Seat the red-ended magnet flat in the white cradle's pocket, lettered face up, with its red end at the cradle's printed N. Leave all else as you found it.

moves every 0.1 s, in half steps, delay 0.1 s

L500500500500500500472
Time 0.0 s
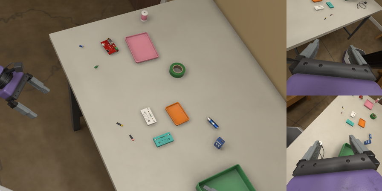C558 R573797341448562560547462580094e570759230 L448802421577559476474496404094e358737373

L508500500500498500500
L521500498500494500500
L545500492500486500500
L569500490501478501500
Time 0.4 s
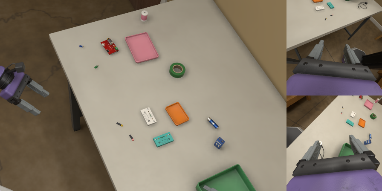C558 R573797341449562560547462580094e570759230 L451803421578559479476496403066e359736374

L598498485503470500500
L622498482503462500500
L641498480503456500500
L648500478503454500500
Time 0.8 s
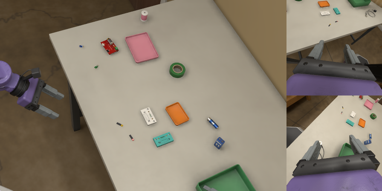C558 R573797341449562559547462580094e570759230 L468802419580559494495497400066e367730375

L652500477503452500500
L652500477503452500500
L653502475503450500500
L652506477504452498500
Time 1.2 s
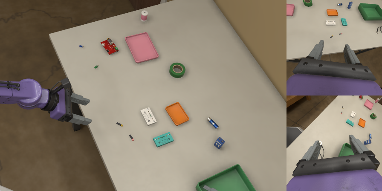C558 R573797341449562559547462580094e570759231 L493802415579560515521498402066e385724377

L649516477504452498500
L645526475504454498500e672496479
L626542478503460500500
L604558479503470500500
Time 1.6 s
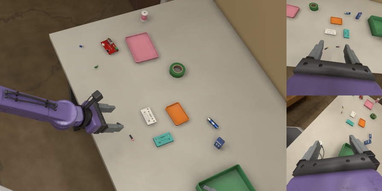C558 R573797341449562559547462580094e570759230 L516806412572559536545499411066e411723375

L574560484501480499500
L548552489501486499500
L527534495
L513518498
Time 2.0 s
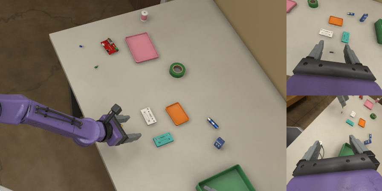C558 R573797341449562559547462580094e570759230 L526815410568559543553500415066e425729374

hold
hold
hold
L500512503500498500475
L503526503499498501500
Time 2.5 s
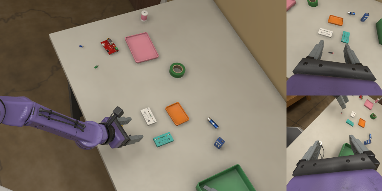C558 R573797341448562560547462580094e570759230 L527816409568559543553500415066e425730374

L503546503497496503500
L504560504496498504500
L502560504497498506500
L500548503
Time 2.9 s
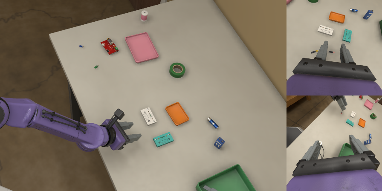C558 R573797341448562560547462580094e570759230 L527823410567561543555500416041e428735376

L499530501
hold
hold
L500500500
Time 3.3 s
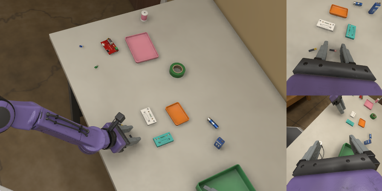C558 R573797341448562560547462580094e570759230 L527828410566562543555500416041e429738376

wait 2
L500500500
L500504500
L500508500
L500510500
L499510501
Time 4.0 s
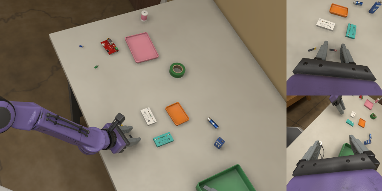C558 R573797341448562559547462580094e570759230 L527829410566562543555500417041e430739377

L499510501
L499510501
L500510500
L500500500
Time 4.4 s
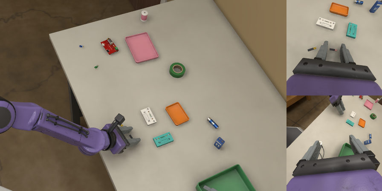C558 R573797341449562560547462580094e570759230 L527830410566561544555500417041e429740377

hold
hold
hold
hold
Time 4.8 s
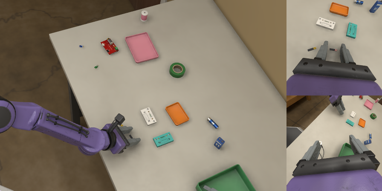C558 R573797341448562559547462580094e570759230 L527830410566562543555500416041e429740377

hold
L500500500500502500497
L500498500500502500493
hold
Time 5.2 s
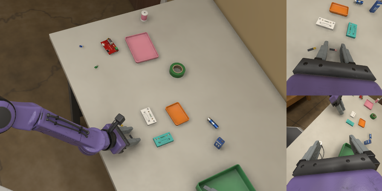C558 R573797341448562560547462580094e570759230 L527830410566562543554500416034e429740377

hold
hold
L500500500500500500496
hold
L499500501500500500493
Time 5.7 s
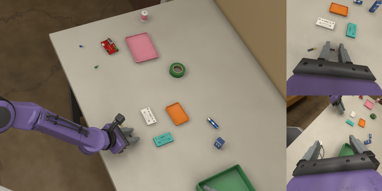C558 R573797341448562560547462580094e570759230 L527830410566562543554500416030e429740377

hold
L500500500500500500493
L500500500
L500500500500500500493
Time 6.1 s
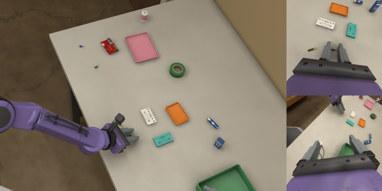C558 R573797341448562559547462580094e570759230 L527830410566562543554500416024e429740377

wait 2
Le493508507
Le476526524
Le459544536
Le451558542
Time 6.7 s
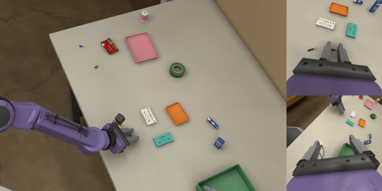C558 R573797341448562560547462580094e570759230 L527830410566562543554500416024e426743380

L500500500e448572542
Le449576538
L500498500e452580532
L499488501e461556521
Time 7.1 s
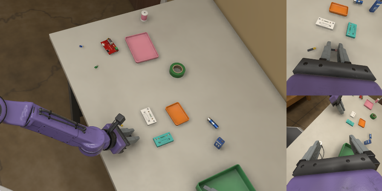C558 R573797341448562560547462580094e570759230 L528830410566562543554500416024e418754386

L500476506e475518510
L509464519497502503500e499486499
L521458536496506510500
L538462562495512517500e544472481
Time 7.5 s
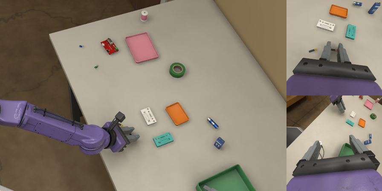C558 R573797341448562560547462580094e570759230 L528826412565563542554500416024e417755387

L550472581494516521500e564498477
L555486588494518521500
L554500583492518520500
L542510563495514514500
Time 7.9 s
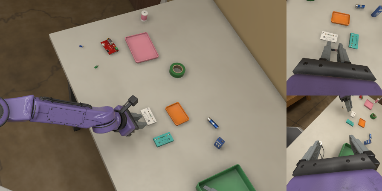C558 R573797341449562560547462580094e570759230 L536822424561572535547504412024e427757383

L530518544495510509500
L515522525
L505520513
L502516504
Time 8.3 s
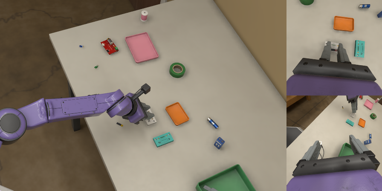C558 R573797341448562560547462580094e570759230 L541825432558576529541503409024e435765379

L500512500
L500510500
hold
hold
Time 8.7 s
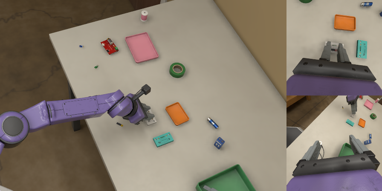C558 R573797341448562560547462580094e570759230 L541827432558576529541503409024e435767379

hold
L500502500500498500500
L500506500
L500508500
L500508500
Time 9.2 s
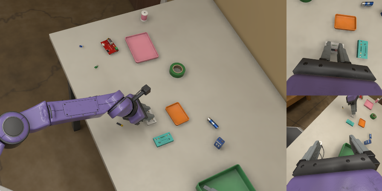C558 R573797341448562560547462580094e570759230 L541828432558576530542503409024e436767379

L501504499
hold
L503504494
L505504494
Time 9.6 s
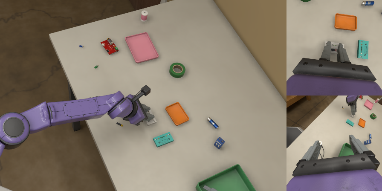C558 R573797341448562560547462580094e570759230 L541828432558576530542503409024e436767379

L506504497496500499500
hold
L504504501497500494500
L504502504500500492500
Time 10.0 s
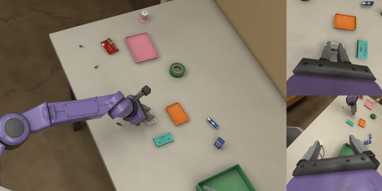C558 R573797341448562560547462580094e570759231 L541828431559576529542502409024e436768378

L503502506502498489500
L500502506505500488500
L502502504508500486500
L501502501507500487500
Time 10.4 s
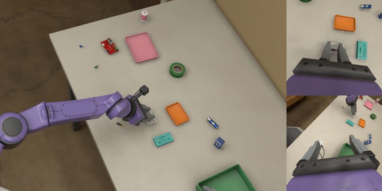C558 R572797341449562560547462580094e570759230 L541828432563572530543500410024e433768380

L500504500505500488500
L499504499504500493500
hold
L500504500501500499500
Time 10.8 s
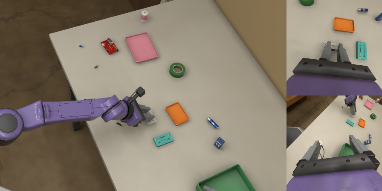C558 R573797341449562560547462580094e570759230 L541828432567567532543500410024e430767382

hold
hold
hold
L500504500500500500510
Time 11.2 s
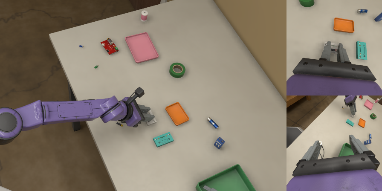C558 R573797341449562560547462580094e570759230 L541828431568566532543500410024e430767382

L500500500500500500504
L500488497
L497474497501500501537
L480450492
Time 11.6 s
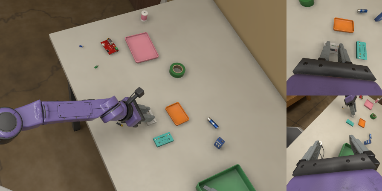C558 R573797341448562559547462580094e570759230 L541827431568566532543500410030e430766382

L460434482500500500500
L441428473
L433430466
L441444470
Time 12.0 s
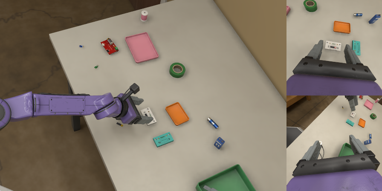C558 R573797341448562559547462580094e570759231 L534816428568566533543501410070e420755386

L454458476
L472476486
hold
hold
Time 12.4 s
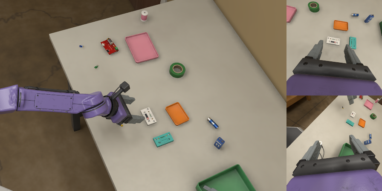C558 R573797341448562559547462580094e570759230 L528811425568566532543500410070e413749387

hold
hold
hold
hold
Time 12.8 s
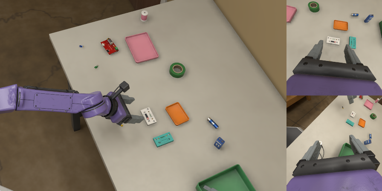C558 R573797341448562560547462580094e570759230 L528811425568566532543500410070e413749387

hold
hold
hold
hold
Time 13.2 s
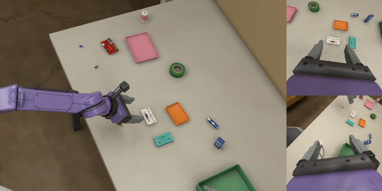C558 R573797341448562560547462580094e570759230 L528811425568566532543500410070e413749387

done
